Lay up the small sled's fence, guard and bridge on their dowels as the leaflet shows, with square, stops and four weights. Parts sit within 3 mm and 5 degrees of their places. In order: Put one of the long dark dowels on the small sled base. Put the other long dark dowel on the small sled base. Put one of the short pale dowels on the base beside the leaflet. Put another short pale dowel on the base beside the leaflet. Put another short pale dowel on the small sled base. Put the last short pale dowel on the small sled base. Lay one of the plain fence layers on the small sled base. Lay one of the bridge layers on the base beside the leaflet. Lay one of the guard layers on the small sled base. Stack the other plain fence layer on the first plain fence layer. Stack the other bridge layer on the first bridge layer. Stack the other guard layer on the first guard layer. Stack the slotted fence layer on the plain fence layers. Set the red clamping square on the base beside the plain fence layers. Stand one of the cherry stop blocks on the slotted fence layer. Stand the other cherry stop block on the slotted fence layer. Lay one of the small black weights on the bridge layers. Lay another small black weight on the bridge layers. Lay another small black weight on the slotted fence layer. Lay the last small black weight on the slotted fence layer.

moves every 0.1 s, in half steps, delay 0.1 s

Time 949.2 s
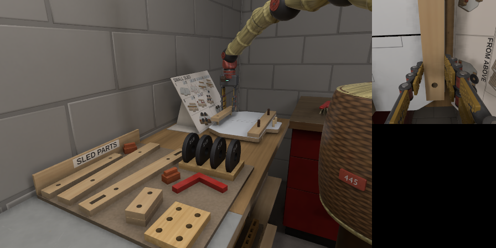C517 R558573572500600499412501548039e593459484

hold
R502494496
R500494496
hold
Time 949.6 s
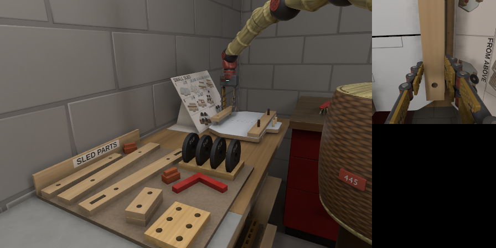C517 R557573572500600499412501548039e593459484

hold
hold
R504498496
R504506496
R504516498
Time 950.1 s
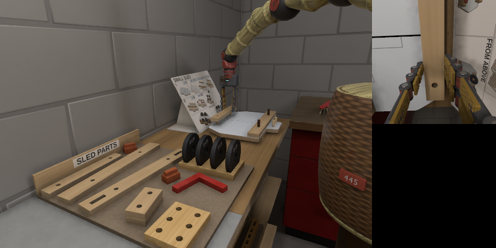C517 R557574572500600499412501548039e593459484

R502522498
R502522498
R502520496
R504516496
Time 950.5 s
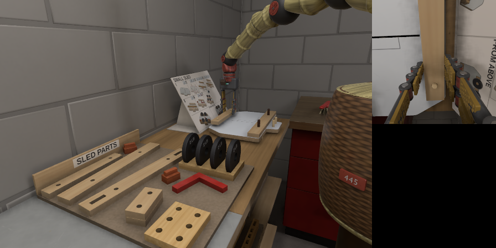C517 R557579572500600499412501548039e593464485

hold
R502502496
R502502496
hold
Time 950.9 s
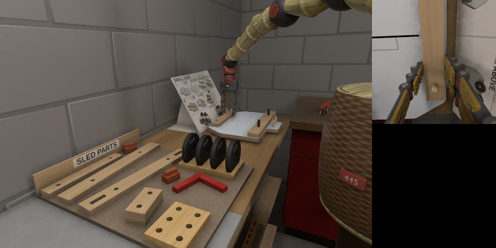C517 R558580573500600499412501548039e593465485

R502502496500500500515
hold
hold
hold
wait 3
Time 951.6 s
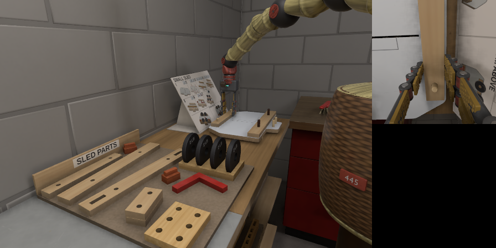C517 R558580573500600499412501548039e593465485

R502502496
hold
hold
hold
